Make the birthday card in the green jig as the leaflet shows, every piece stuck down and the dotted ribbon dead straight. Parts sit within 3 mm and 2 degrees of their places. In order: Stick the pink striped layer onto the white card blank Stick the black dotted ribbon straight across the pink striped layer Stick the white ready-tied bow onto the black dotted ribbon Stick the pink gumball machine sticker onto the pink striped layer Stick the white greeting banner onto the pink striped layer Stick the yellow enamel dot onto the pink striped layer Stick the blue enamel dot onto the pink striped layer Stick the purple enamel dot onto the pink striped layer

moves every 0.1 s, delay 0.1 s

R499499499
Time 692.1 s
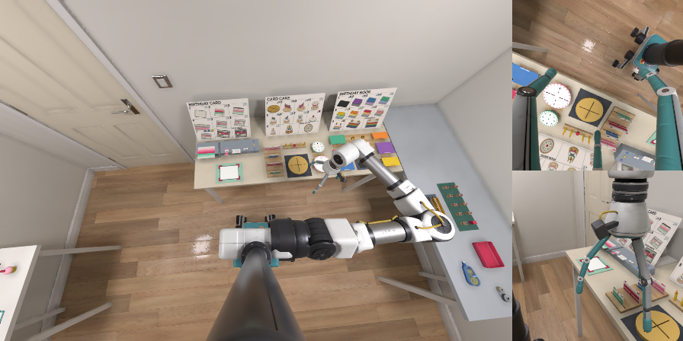C569 R586730327500600500400500499175t500404700i583548700m417548700e639651256

B500504500
B499514500
B498529500
B497542500
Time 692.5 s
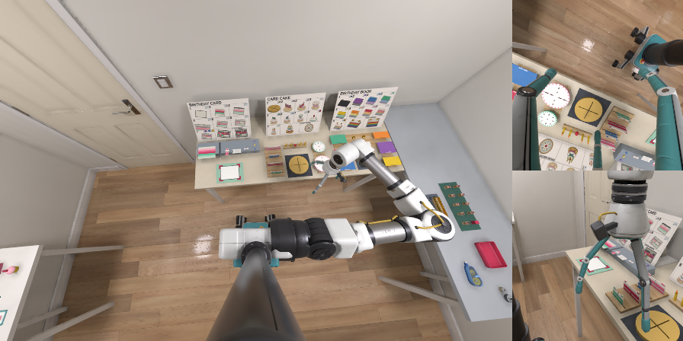C569 R583731327499600500400499499175t500404700i583548700m417548700e633650256

B497553500
B497560500
B496562500
B496560500
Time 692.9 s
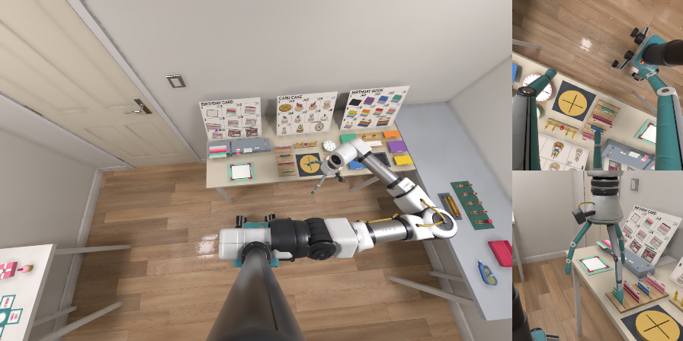C569 R583730326500600499400500499175t500404700i583548700m417548700e636649257

B497555500
B497547500
B498537500
B499524500
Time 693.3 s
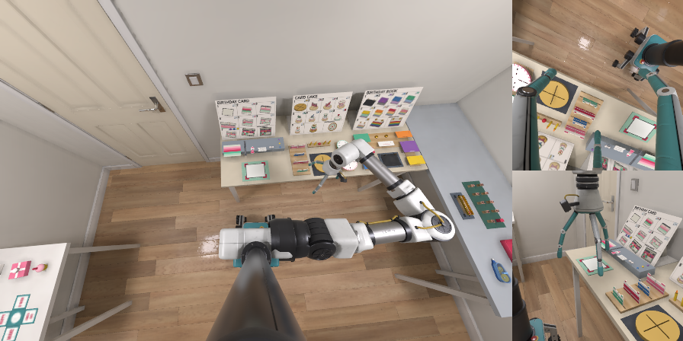C569 R588730327500600500400500499175t500404700i583548700m417548700e642652255

B499510500
hold
hold
hold
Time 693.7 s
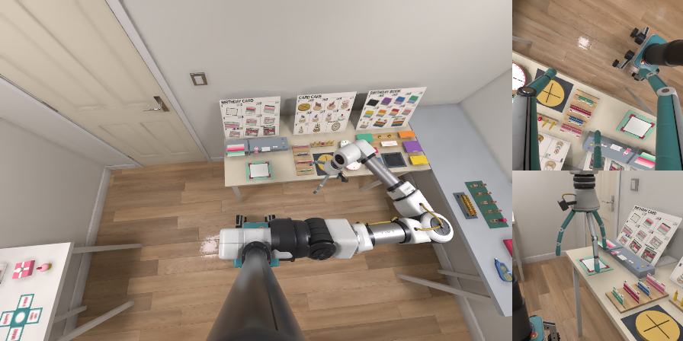C569 R589731327500600500400500499175t500404700i583548700m417548700e641653255

hold
hold
hold
hold
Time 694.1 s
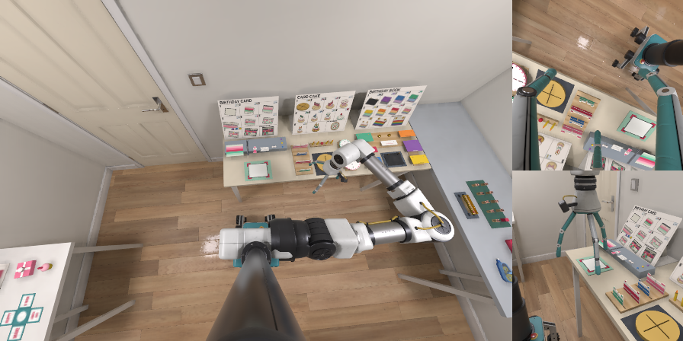C569 R586730327500600500400500499175t500404700i583548700m417548700e638651256

hold
hold
R499499499
hold
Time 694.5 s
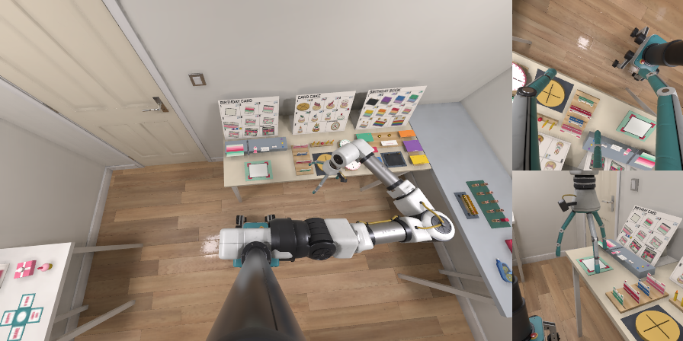C569 R586730327500600500400500499175t500404700i583548700m417548700e639651256

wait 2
R499499499
hold
R500500500500501501500
R500501501501502502500
R500502502501502503500
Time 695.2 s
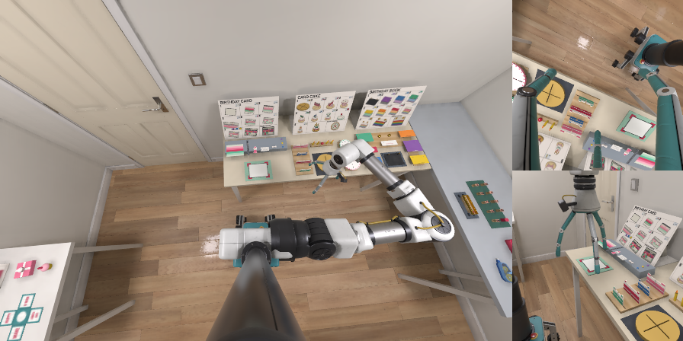C569 R587731327499600500400499500175t500404700i583548700m417548700e639652255

R500503502502502503500
R500504503502503504500e499520489
R499505504502504504500e499524489
R498506506502504505500e499527489
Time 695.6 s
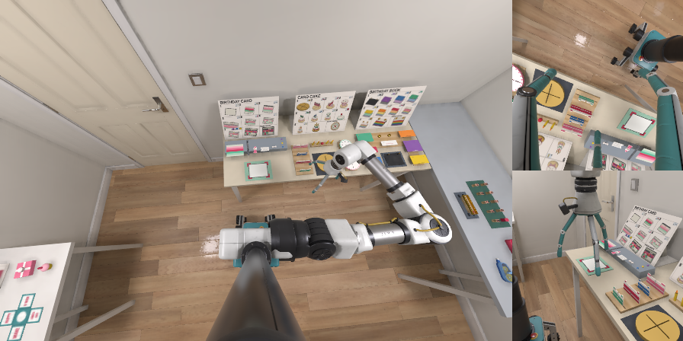C569 R587732328495600501400495502175t500404700i583548700m417548700e639656253

R496507507502503506500e498530490
R493509508503503508500e496533490
R490510510503503509500e495537491
R487511512503503509500e494540493
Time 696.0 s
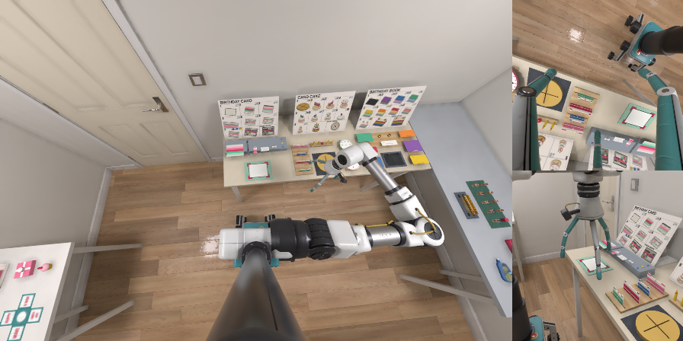C569 R585735330488599504401488506175t500404700i583548700m417548700e638664250

R483512515503502510500e492542498
R477512518504501511500e489545502
R472512521504500511500e487546507
R466511524505499512500e485546511
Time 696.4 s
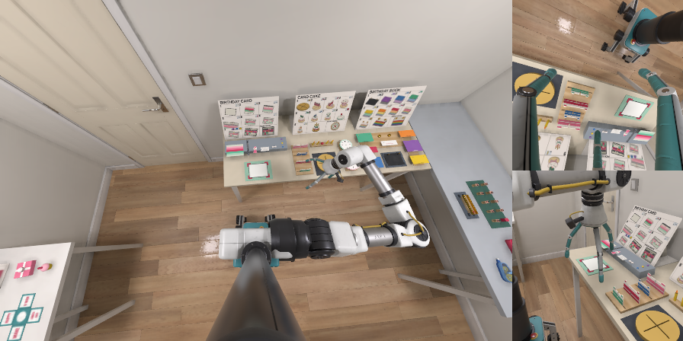C569 R580739336477597508403477508175t500404700i583548700m417548700e635677251

R460510527505498512500e482545518
R453509529505496513500
R447506531505494512500
R442505533506491511500e476537534
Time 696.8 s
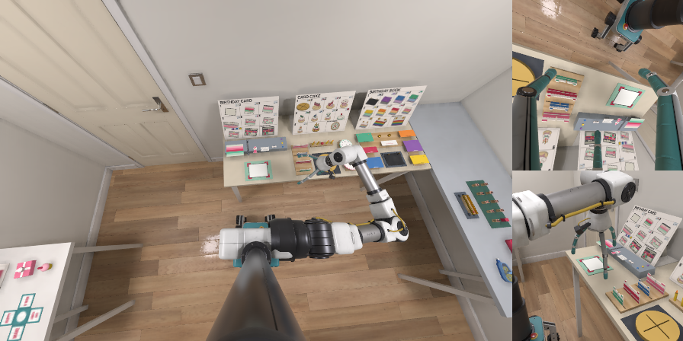C569 R566742345464593511407463504175t500404700i583548700m417548700e629692259

R436502535507489510500e474533539
R431500536508486509500e472528544
R427497536509484507500e470523549
R423494535510482505500e468517553
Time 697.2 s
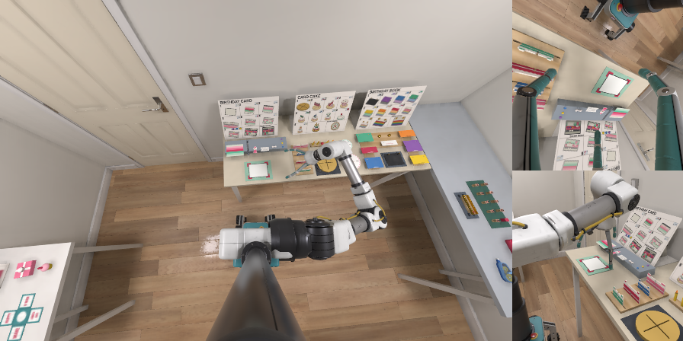C569 R546743356452587512412454489175t500404700i583548700m417548700e620702274

R420490533511481504500e466511556
R417486531512479502500e464504559
R416483528513478501500e462497561
R416480525514477498500e460490562
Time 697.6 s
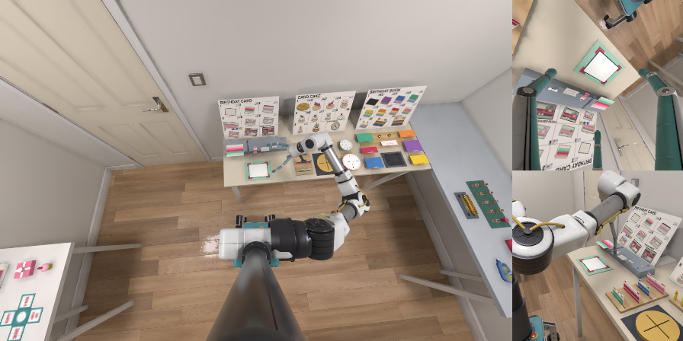C569 R520740367446584511419453465175t500404700i583548700m417548700e608704293

R417478522514477496500e459483561
R419476518515477495500e458475560
R423476515516477493500e458469557
R428477513517477491500e459463553
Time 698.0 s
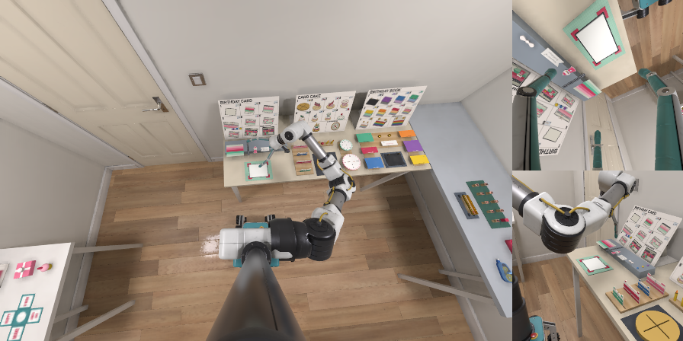C569 R495734374447584510430463439175t500404700i583548700m417548700e594698313

R434478511518477489500e458460549
R440479511518478487500e457454546
R446480510518479486500e459451541
R453482510519480485500e460448536
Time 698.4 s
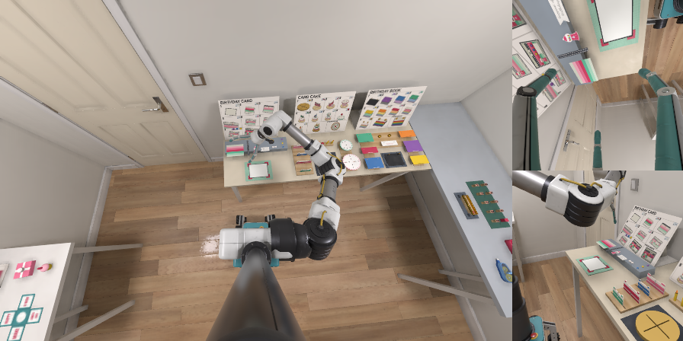C569 R475727378455588514445485418175t500404700i583548700m417548700e580684329

R459483511519481484500e462447530
R465484512519482483500e463447525
R471484514519484483500e463447521
R477484515518485483500e467449516
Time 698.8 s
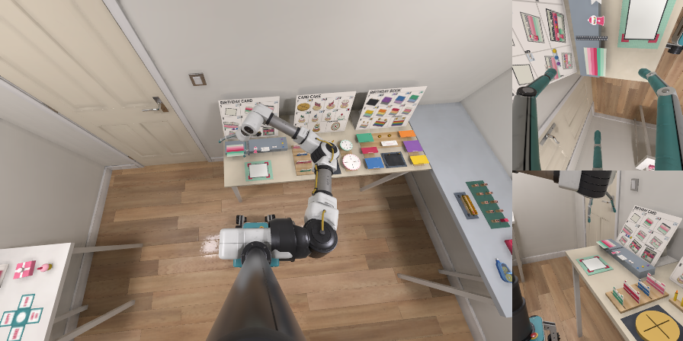C569 R463723383467591524463511408175t500404700i583548700m417548700e568667338

R482483516517486483500e469450512
R486483517517488484500e471453509
R489483518516489484500e473456506
R492484517515491485500e474459503
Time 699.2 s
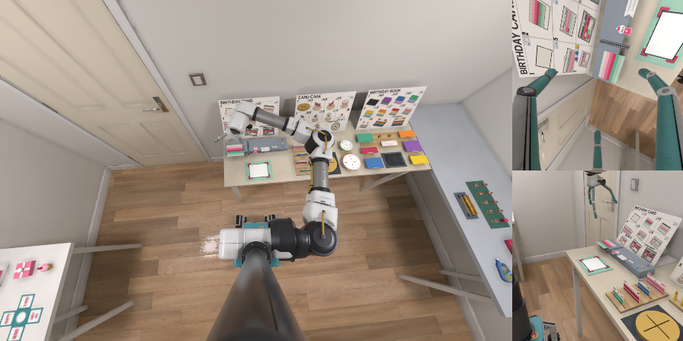C569 R458717389479590537482534408175t500404700i583548700m417548700e558651341

R495482517514492486500e477462501
R497484516512493487500e479468500
R498485515511494489500e482473499
R499486513509495490500e485476498
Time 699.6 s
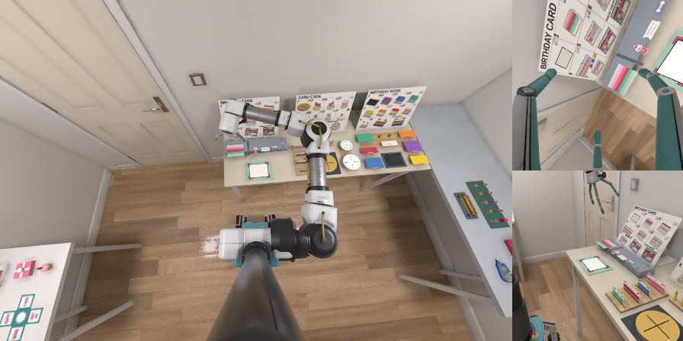C569 R458713396489587549497549413175t500404700i583548700m417548700e551640342

R499488510508496492500e488481498
R499490508506497494500e490484498
R500492506505498496500
R500495503503499497500
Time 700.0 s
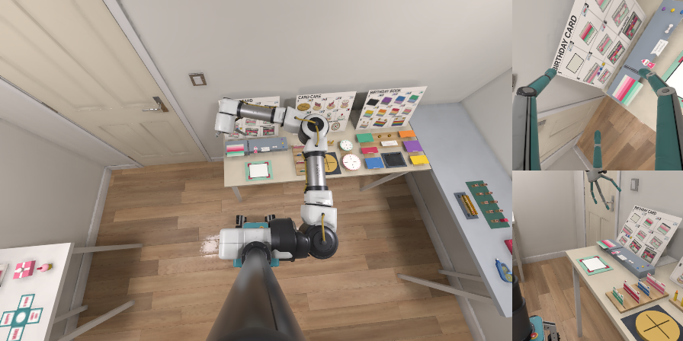C569 R458709400494583555505556417175t500404700i583548700m417548700e548634341

R499496501
hold
hold
hold
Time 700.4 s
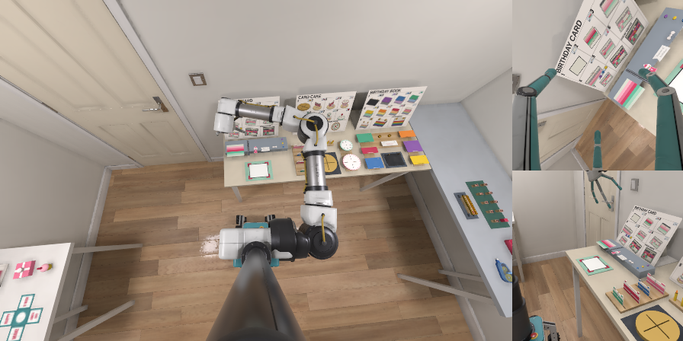C569 R458708401495582557507557418175t500404700i583548700m417548700e547633341

hold
hold
hold
R498499498
hold
hold
R498498498
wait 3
R499501499
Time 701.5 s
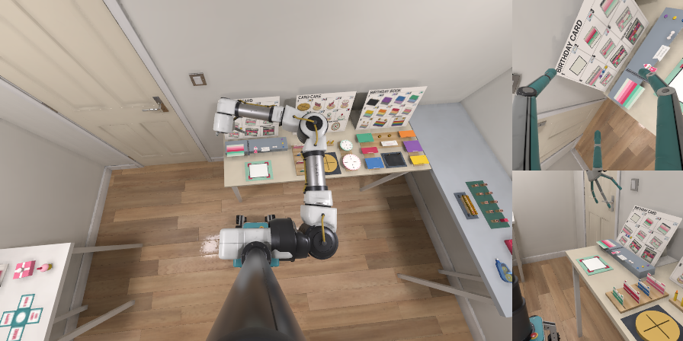C569 R458708401495582557507557418175t500404700i583548700m417548700e547633341

R499505499e502512501
R499512499e502521502
R499519499e503531502
R499526499e502536502
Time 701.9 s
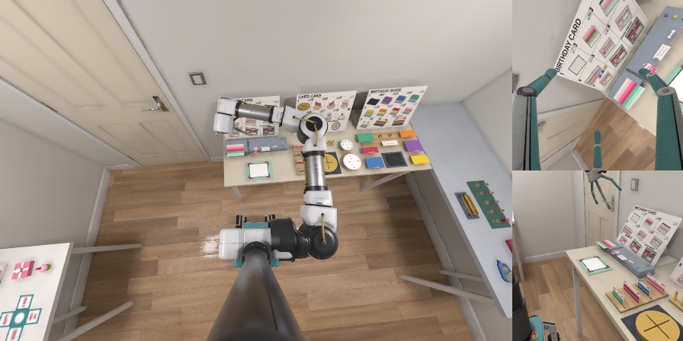C569 R458708401495582557507557418175t500404700i583548700m417548700e547635341

R499532498e502542503
R499535498e502543503
R499534499e502543503
R499533499e502541503
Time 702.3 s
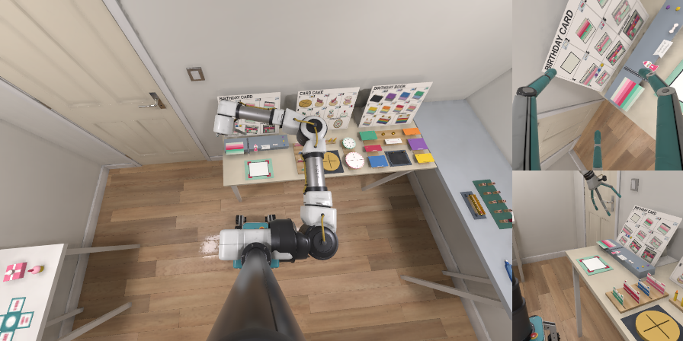C569 R458709399495582557506557418175t500404700i583548700m417548700e548638341

R499531499e502539503
R499531499e502538504
R499531499e501538505
R499531499e501539505
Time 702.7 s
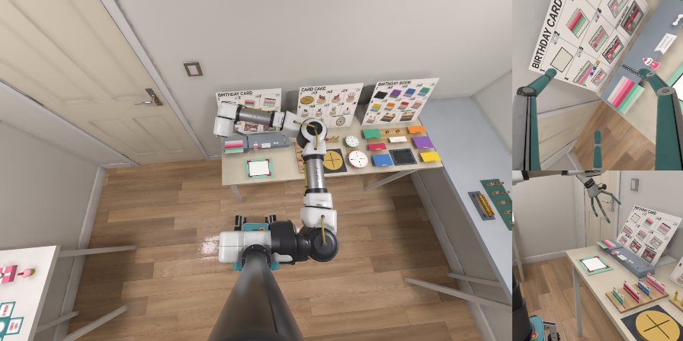C569 R458710397495582557507557418175t500404700i583548700m417548700e549640339

R499532499e502539505
R499529499e502537505
R499527499e502534505
R499524499e501532505
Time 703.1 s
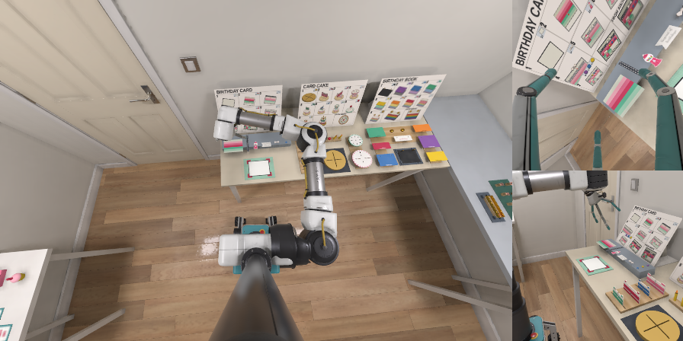C569 R458711393495582557506557418175t500404700i583548700m417548700e549643337

R499523499e501530505
R499521499e501529505
R499520499e501528505
R499519498e502527506
